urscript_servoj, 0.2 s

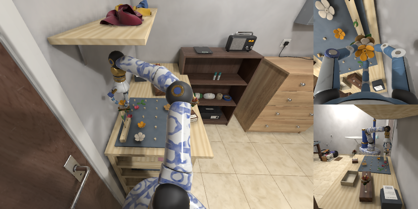R joints -126 -51 -96 74 -51 90 16, 577 -107 1041, 9 3 -100, 99 5 9, 46, tips 0 -30 147, 27 16 146, -27 15 146. Torso joints 470. Base. Camera 6 98 1504, 60 -48 -65, -62 -78 0
servoj([-2.1938, -0.8892, -1.6840, 1.2896, -0.8836, 1.5673, 0.2860])
rq_move(173)
set_thumb([0.000, -0.030, 0.147])
set_index([0.027, 0.016, 0.146])
set_middle([-0.027, 0.015, 0.146])
set_torso([0.470])
set_base([0.000, 0.000, 0.0000])

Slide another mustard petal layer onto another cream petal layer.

servoj([-2.1806, -0.8927, -1.6838, 1.3194, -0.8858, 1.5481, 0.2950])
rq_move(176)
set_thumb([0.000, -0.029, 0.147])
set_middle([-0.026, 0.016, 0.147])
